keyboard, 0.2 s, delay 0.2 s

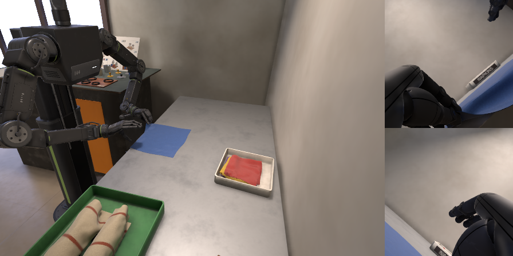R -263 515 893, 82 56 11, 55 -83 7, 81, tips 12 -11 103, 18 89 104, 3 90 105, -11 90 102, -23 88 86. L -242 572 1109, 62 62 -48, -49 79 38, 0, tips 12 -35 106, 18 -43 106, 2 -39 106, -11 -38 102, -23 -39 92. Base. Camera 1383, 1 48 88, 100 -3 0

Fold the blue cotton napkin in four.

R> d17 f5 s7 j1
